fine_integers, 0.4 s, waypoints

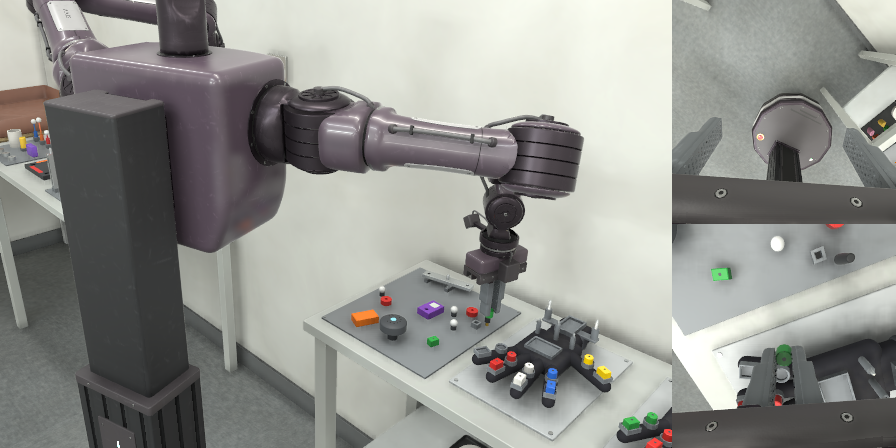R 375 -420 109, 0 0 -100, 85 -53 0, 13. L 424 286 315, 0 0 -100, 39 -92 0, 110. Base. Camera -679 -684 747, 79 45 -41, 50 -87 1
37536,-41992,10891,27431,15307,86,1349,42354,28604,31489,30756,6217,-49,11000,0,0,0

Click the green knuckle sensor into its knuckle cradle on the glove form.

34229,-45870,8945,27505,15194,88,34,42367,28613,31484,30752,6218,-52,11000,10,-1,4
